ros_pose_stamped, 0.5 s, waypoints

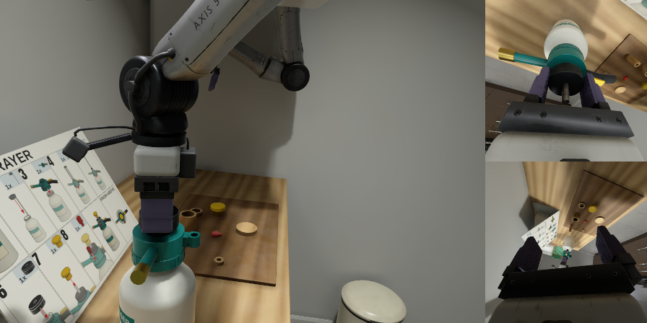R 262 -195 375, 16 39 -91, -92 -27 -28, 94. L 230 488 238, 0 0 -100, 16 -99 0, 53. Base. Camera 134 919 450, -3 -96 -29, -100 1 8
right_pose: {position: {x: 0.2618, y: -0.1953, z: 0.3753}, orientation: {x: -0.797, y: 0.564, z: 0.048, w: 0.212}}
right_gripper: {position: 0.0940}
left_pose: {position: {x: 0.2296, y: 0.4880, z: 0.2375}, orientation: {x: 0.997, y: 0.078, z: 0.002, w: 0.001}}
left_gripper: {position: 0.0531}
base: {forward: 0.0000, left: 0.0000, turn_left: 0.000}

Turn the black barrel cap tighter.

right_pose: {position: {x: 0.2616, y: -0.1955, z: 0.3751}, orientation: {x: -0.796, y: 0.566, z: 0.049, w: 0.211}}
left_pose: {position: {x: 0.2283, y: 0.4880, z: 0.2375}, orientation: {x: 0.997, y: 0.077, z: -0.002, w: -0.001}}
left_gripper: {position: 0.0631}
base: {forward: 0.0000, left: -0.0001, turn_left: 0.000}
